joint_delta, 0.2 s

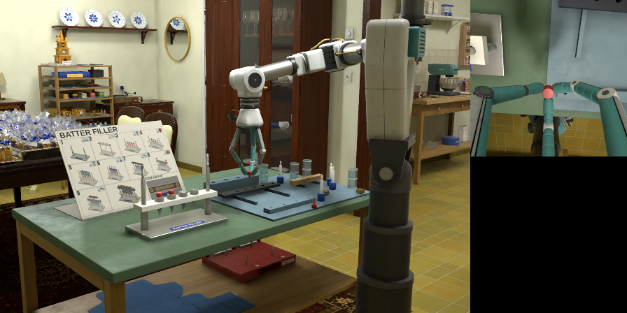R joints 86 52 -100 103 -94 78 12, 468 -191 140, -2 1 -100, -76 -64 0, 13, tips 0 -14 199, 11 6 199, -11 6 199. Torso joints 461. Base. Camera -200 1322 507, 42 -89 -19, -90 -43 0

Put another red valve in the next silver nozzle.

R515402516445523518538487t500505499i492496497m506496498 B500500500
